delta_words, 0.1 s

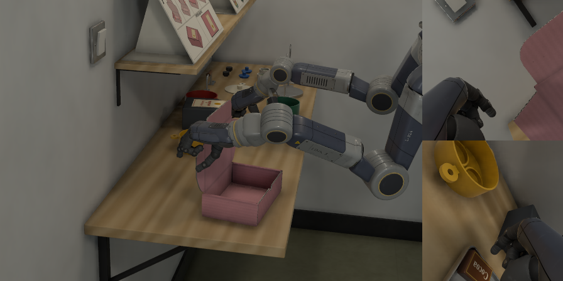R 115 756 2094, 2 93 38, -100 0 5, 31, tips 15 15 124, 15 79 125, 6 43 74, -10 41 66, -22 39 59. L -33 623 1481, -47 87 18, 81 50 -31, 23, tips 15 -20 124, 15 -73 126, 7 -43 74, -10 -40 66, -21 -39 59. Base. Camera 799, 1 36 93, 100 -2 0

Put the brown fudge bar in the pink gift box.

R left 1 down 4 tipaway 0 close 5t500504500i500495500m500500500r500500500l501500499 L right 0 open 1t500500500i500500500m500500500r500500501l500500500 B500500500
